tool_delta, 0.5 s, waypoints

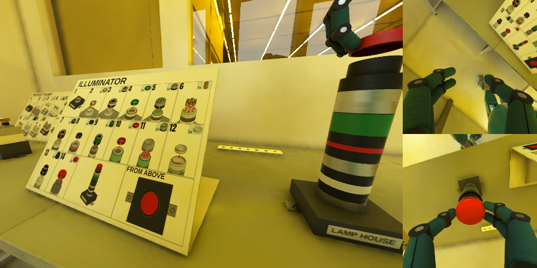R 240 -87 203, 1 100 0, -89 1 45, 47, tips 0 -32 145, 12 32 146, -12 32 147. L -403 -109 4, -10 97 22, 92 0 40, 52, tips 0 35 145, 12 -34 146, -12 -34 146. Base. Camera 198, 0 22 98, 100 0 0

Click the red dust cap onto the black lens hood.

R500500508500500500485t500509498i500492499m500492499 L500500500500500500501t500500500i500500500m500500500 B500500500
